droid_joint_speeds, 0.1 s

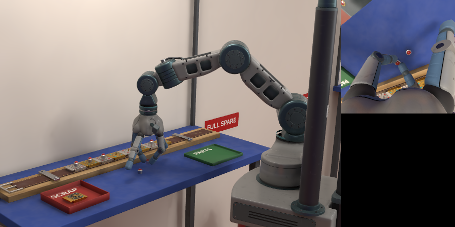R joints 82 -104 41 76 0 63 22, 522 10 42, 0 0 -100, 100 -1 0, 11, tips 0 -16 157, 120 0 142, 0 14 157, -120 0 142. Torso joints 554. Base. Camera -378 1567 703, 45 -85 -27, -88 -47 2

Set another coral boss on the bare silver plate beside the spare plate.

[-0.45, 0.73, 0.11, -0.52, -0.01, 0.40, -0.51, 1.00, 0.000, 0.000, 0.000, -0.023, 0.000, 0.016, 0.000, 0.021, 0.014, 0.024, 0.000, 0.016, 0.000, 0.000, 0.000, 0.00]
